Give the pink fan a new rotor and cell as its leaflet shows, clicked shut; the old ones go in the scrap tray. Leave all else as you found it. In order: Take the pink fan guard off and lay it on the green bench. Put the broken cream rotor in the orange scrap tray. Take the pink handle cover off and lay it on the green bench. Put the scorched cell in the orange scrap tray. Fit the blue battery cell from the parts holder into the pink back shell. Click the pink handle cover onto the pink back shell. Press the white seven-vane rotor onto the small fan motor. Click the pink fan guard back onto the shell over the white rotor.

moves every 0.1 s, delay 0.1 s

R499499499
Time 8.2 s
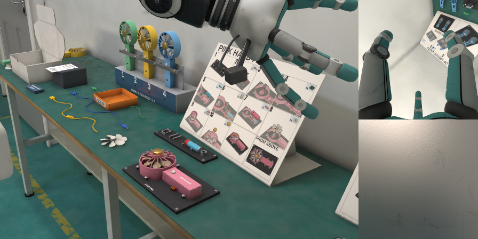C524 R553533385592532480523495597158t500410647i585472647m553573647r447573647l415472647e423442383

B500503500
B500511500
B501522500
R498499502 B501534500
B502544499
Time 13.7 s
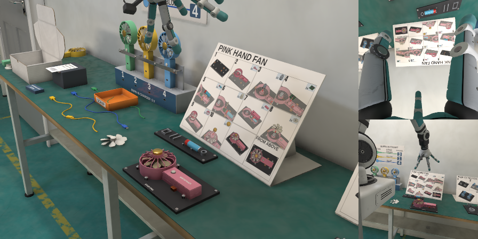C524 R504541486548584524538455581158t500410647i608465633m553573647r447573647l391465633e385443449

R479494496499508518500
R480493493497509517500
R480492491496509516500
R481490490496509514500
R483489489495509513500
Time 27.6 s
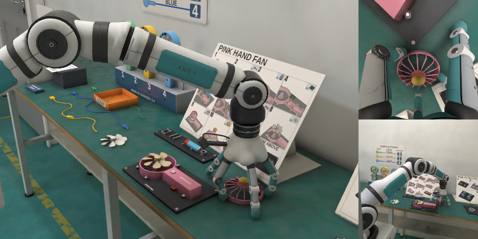C524 R537633452501600500589499545095t500447646i600468640m532545646r466546647l411471645e438542447

Rt500499500m502504500
R499497500m502503500
R499493500t500501500
R498485500t500503500i513496489m498496500r502497500l476492484
R497478501500500499500t500507500m495492500r505494500
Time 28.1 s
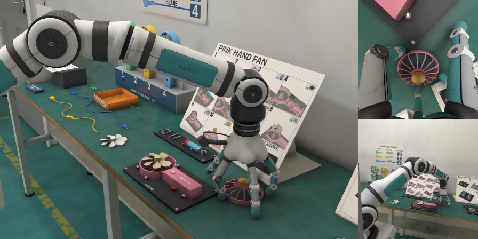C524 R536632452500600500589500545102t500445646i600467640m535549646r464549647l411471645e438541447

R493475503500500495500t500509500m493490500r506491500
R487477505500500490500t500511498m493490500r507490500
R481479508501500485500t500511494m493491497r507490498
R477482510501500482500t500510492m493491493r507490494
R475483511501500481500t500510489m494491490r507491490
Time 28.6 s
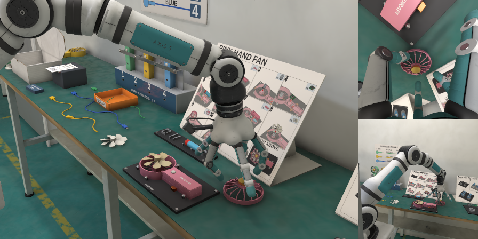C524 R531620454517598501588484545070t500460642i613464629m526536645r473536646l388463629e427527448

R474484511502500480500t500510492m494491489r506492489
R474485510503500480500t500510495m494492492r506492491
R474488510503500481500m494492496r506492495
R474492511503499483500m494491499r507491498
R473496512503499485500m497496500r503496500
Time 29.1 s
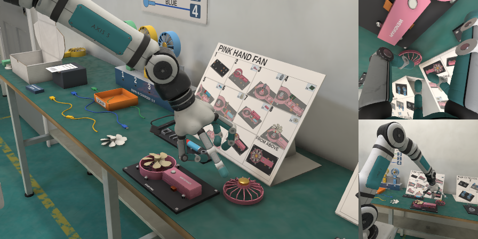C524 R519613460551586505576452544039t500474633i613463629m516523633r483523633l388463629e401509448

R473498512t500502500m497496500r503496500
R473499512502500501500t500503500r502497500
R474499512501500510500t500504500
R475499513500499516500t500503499i499500500m499499499r500499499
R476499513499499519500t500505497i496501503m498497497r502497497l503501503
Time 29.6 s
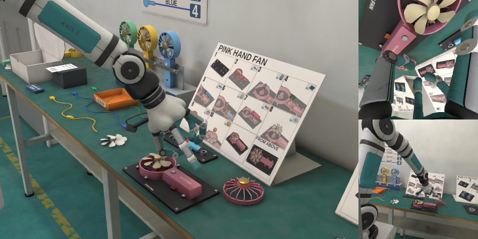C524 R504612467552585508575450543028t500477633i613463629m513517633r487517633l388463629e387504448

R476501512498499521500t500500499i500499500m500499500r500499500l499500500
R476504512497500521500t500502499i499500501m498498499r502498499l502501501
R477507511497500521500t500503498i496502504m497497498r503497498l503501503
R479510511497500520500t500500502i501500499m501501501r500501501l498499498
R481512510497500518500l496499496
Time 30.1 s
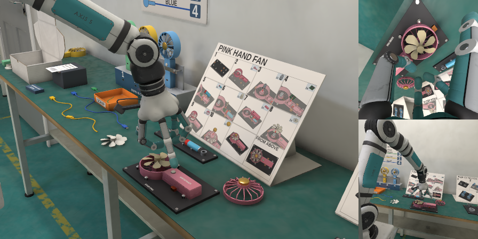C524 R491615474519598504588482545020t500481630i610464632m510515631r490514630l392465633e390505450

R484512508497500514500
R490509505498500509500m501501501
R494505501499500505500l498499498
R498501500
hold
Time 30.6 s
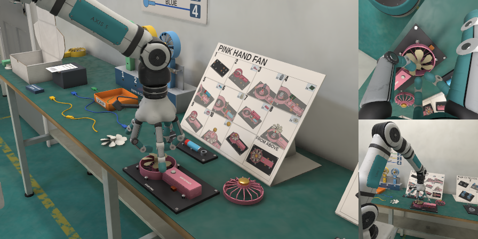C524 R485620477500600499589500545025t500479633i613463629m513517633r488517632l390464632e398508454

Rl497499497
R499500499
R499502499
R500505498501500500500
R500510498
R500514499
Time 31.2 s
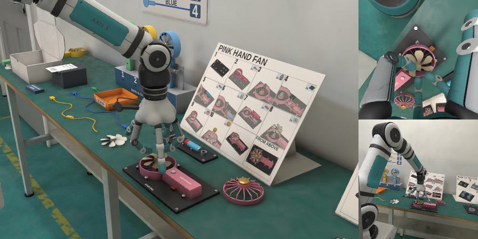C524 R485621476500600500589500545025t500479633i613463629m513517633r488517632l389464631e399509454

R500513499
R499508499
R499504499
hold
hold
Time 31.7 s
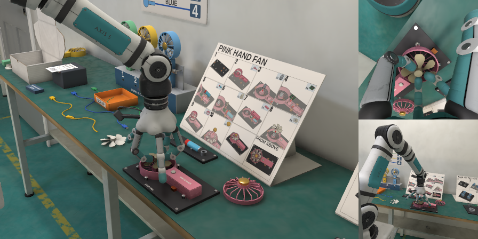C524 R485627476500600500589500545025t500479633i613463629m513517633r488517632l389464631e401510454

Rt500502500m499499500r501499500
Rt500505500m497496500r503496500
hold
Rt500505500m497496500r503496500
Rt500505500m497496500r503496500
Rt500499500m497496500r500499500
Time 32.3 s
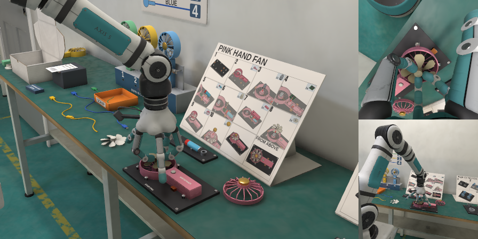C524 R485627476500600500589500545016t500484632i613463629m510513632r491513633l389464631e401510454

Rt500506495i498501502m496495495r504494495l500500499
Rt500513488i494502505m492490489r508489489l502501502
Rt500519483m490486485r511485484l505502504
R499498499t500515488i494502505m492489490r508488489l507502505
R499495499t500512491i494502505m493491492r507490492l507502505
